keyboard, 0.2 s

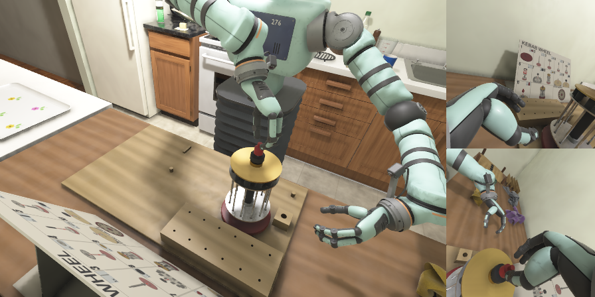R 99 281 390, -1 100 -8, 43 -7 -90, 25, tips 14 21 105, 18 58 105, 3 58 105. L 237 408 294, -78 43 45, 49 -1 87, 40, tips 12 -13 104, 18 -66 105, 3 -66 105. Base. Camera 541, 5 62 78, 100 -7 0

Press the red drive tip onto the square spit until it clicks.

R> a17 r19 w20 z25 thumb -1 -5 0 index -1 6 0 middle 0 5 0 L> x1
